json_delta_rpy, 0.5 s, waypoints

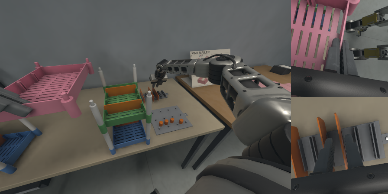R 630 -431 91, 45 -13 -88, -27 -96 0, 20. L 353 93 339, -14 -55 -82, -97 24 1, 3. Base. Head -30 37. Camera 115 -43 470, 69 -40 -61, -50 -86 0

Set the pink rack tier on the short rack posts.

{"right": {"position": {"x": 0.0, "y": -0.2, "z": -0.3}}, "left": {"position": {"x": -4.2, "y": -135.4, "z": 18.8}, "rotation": {"roll": -0.3, "pitch": -0.4, "yaw": -0.7}, "grip": 0.00}, "base": {"forward": 0.1, "left": -0.1, "turn_left": 0.0}}
